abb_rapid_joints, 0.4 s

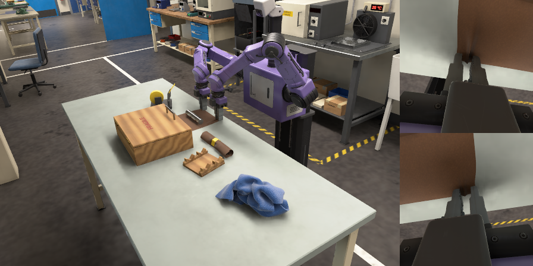R joints 137 63 54 133 -41 -98 91, 367 -212 893, 0 0 -100, 3 -100 0, 15. L joints 152 -6 50 107 -6 -61 80, 362 -50 893, 1 0 -100, 4 -100 0, 15. Torso joints 624. Base. Camera 1118 1264 1644, -38 -79 -48, -88 47 -8
T_ROB_R: MoveAbsJ [136.6,63.1,53.7,133.1,-41.2,-98.2,90.5], vmax, fine, tool0;
T_ROB_R: g_MoveTo 15.0;
T_ROB_L: MoveAbsJ [152.5,-6.1,50.0,107.0,-5.7,-60.9,80.3], vmax, fine, tool0;
T_ROB_L: g_MoveTo 14.7;
Set_torso [624.3];
Set_base [0.0,0.0,0.0];

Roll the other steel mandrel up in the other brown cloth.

T_ROB_R: MoveAbsJ [136.0,61.3,53.8,132.8,-41.2,-97.1,91.0], vmax, fine, tool0;
T_ROB_R: g_MoveTo 7.7;
T_ROB_L: MoveAbsJ [151.7,-7.5,50.2,105.4,-5.1,-61.7,80.7], vmax, fine, tool0;
T_ROB_L: g_MoveTo 6.7;
Set_base [0.1,0.0,0.0];
